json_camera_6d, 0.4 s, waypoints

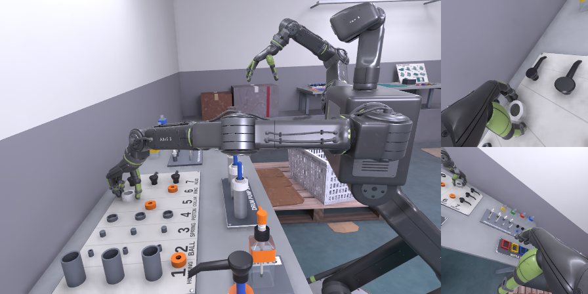R 182 -298 1129, 4 95 31, -98 -2 20, 96, tips 15 -12 123, 21 106 124, 4 106 125, -13 107 122, -28 104 102. L -298 151 844, 5 95 30, 93 7 -37, 54, tips 15 -12 124, 24 -81 125, 6 -81 125, -10 -40 66, -21 -39 59. Base. Camera 413, -4 -95 -31
{"right": {"position": [0.182, -0.298, 1.129], "rotation": [-0.192, 0.314, -0.930, -0.980, -0.019, 0.196], "gripper": 0.096, "thumb": [0.015, -0.012, 0.123], "index": [0.021, 0.106, 0.124], "middle": [0.004, 0.106, 0.125], "ring": [-0.013, 0.107, 0.122], "little": [-0.028, 0.104, 0.102]}, "left": {"position": [-0.298, 0.151, 0.844], "rotation": [0.376, -0.299, 0.877, 0.926, 0.074, -0.371], "gripper": 0.054, "thumb": [0.015, -0.012, 0.124], "index": [0.024, -0.081, 0.125], "middle": [0.006, -0.081, 0.125], "ring": [-0.010, -0.040, 0.066], "little": [-0.021, -0.039, 0.059]}, "base": [0.000, 0.000, 0.000]}

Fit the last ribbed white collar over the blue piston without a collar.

{"right": {"position": [0.182, -0.298, 1.129], "rotation": [-0.192, 0.314, -0.930, -0.981, -0.020, 0.195], "gripper": 0.096, "thumb": [0.015, -0.012, 0.123], "index": [0.021, 0.106, 0.124], "middle": [0.004, 0.106, 0.125], "ring": [-0.013, 0.107, 0.122], "little": [-0.028, 0.104, 0.102]}, "left": {"position": [-0.297, 0.151, 0.842], "rotation": [0.375, -0.299, 0.878, 0.926, 0.075, -0.370], "gripper": 0.044, "thumb": [0.015, -0.017, 0.124], "index": [0.024, -0.076, 0.125], "middle": [0.006, -0.076, 0.125], "ring": [-0.010, -0.041, 0.066], "little": [-0.022, -0.039, 0.060]}, "base": [0.000, 0.000, 0.000]}
